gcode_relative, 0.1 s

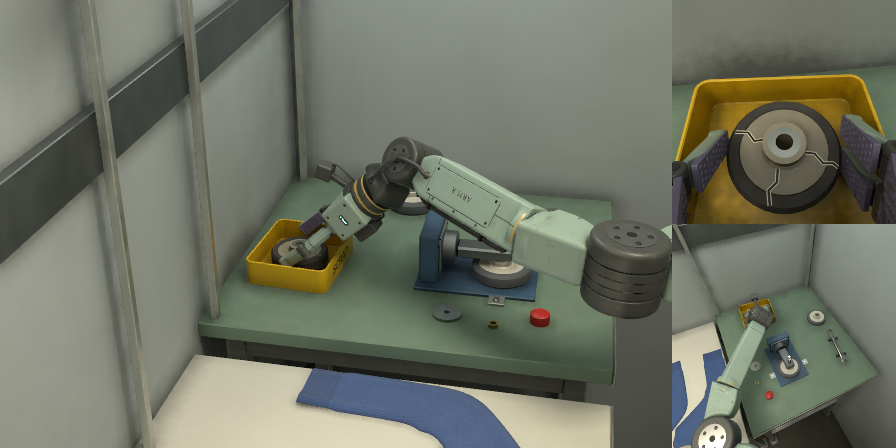R 994 -121 35, 72 -17 -67, -23 -97 0, 87. Camera 726 1209 766, 14 -88 -45, -99 -14 -3

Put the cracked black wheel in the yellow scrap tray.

G91 G1 X0.3 Y-0.1 Z-1.4 A0.0 B0.0 C0.0 S78.2
